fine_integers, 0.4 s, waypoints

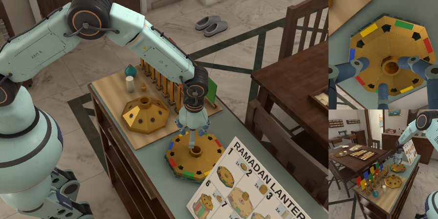R 476 -303 94, 0 0 -100, 44 -90 0, 50, tips 0 -33 146, 29 17 147, -29 16 147. Base. Camera 29 -915 1052, 33 59 -74, 87 -50 -1
47635,-30349,9401,30618,7023,74,5034,0,-3305,14614,2916,1676,14690,-2855,1619,14657,0,0,0

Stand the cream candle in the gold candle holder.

46176,-19044,12410,29556,10860,38,3598,0,-3099,14670,2658,1547,14722,-2693,1532,14695,-8,-18,0
